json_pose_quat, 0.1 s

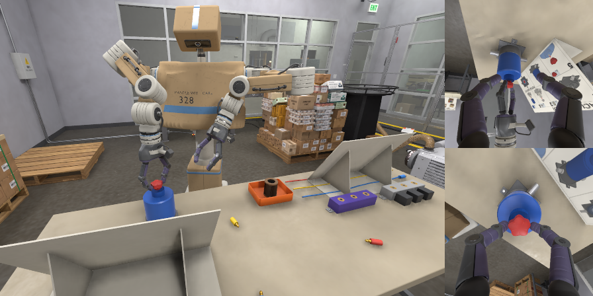R 459 -99 178, 0 0 -100, 86 -51 0, 36, tips 0 -25 146, 0 27 147. L 386 48 221, 39 -43 -82, 74 68 0, 63, tips 0 40 146, 0 -40 147. Base. Camera 1030 152 540, -93 -5 -37, -5 100 0
{"right": {"position": [0.459, -0.099, 0.178], "rotation": [0.000, 0.870, 0.493, 0.001], "gripper": 0.036, "thumb": [0.000, -0.025, 0.146], "index": [0.000, 0.027, 0.147]}, "left": {"position": [0.386, 0.048, 0.221], "rotation": [0.276, 0.384, 0.873, -0.122], "gripper": 0.063, "thumb": [0.000, 0.040, 0.146], "index": [0.000, -0.040, 0.147]}, "base": [0.000, 0.000, 0.000]}

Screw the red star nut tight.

{"right": {"position": [0.460, -0.099, 0.177], "gripper": 0.016, "thumb": [0.000, 0.003, 0.133], "index": [0.000, -0.016, 0.125]}}
